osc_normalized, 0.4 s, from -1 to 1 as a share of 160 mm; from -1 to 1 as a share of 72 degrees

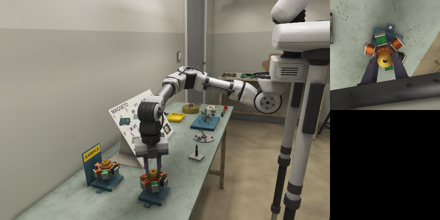R 603 399 104, 0 0 -100, -87 -49 0, 30. Base. Camera 295 989 551, 37 -87 -31, -92 -38 -4

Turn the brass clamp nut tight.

[0.000, 0.000, 0.000, -0.003, 0.001, -0.097, 0.22, 0.000, 0.000, 0.000]
